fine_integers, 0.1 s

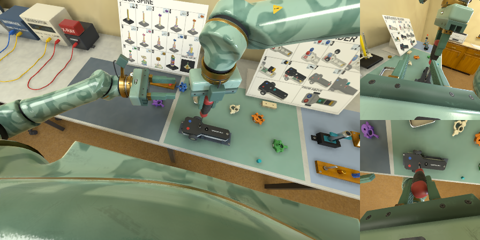R 363 -4 1012, -1 -1 -100, 34 -94 1, 28. L 394 114 1013, 27 -96 -8, -96 -27 -2, 50. Base. Camera 124 16 1360, 43 11 -89, 25 -97 0
36322,-364,101244,30846,5338,-127,2846,39425,11433,101304,14625,-11321,13757,5005,0,0,0

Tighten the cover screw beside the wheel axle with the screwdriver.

36367,-356,100905,31161,-3238,-175,7,39441,11389,101307,14620,-11348,13761,5005,4,-1,0
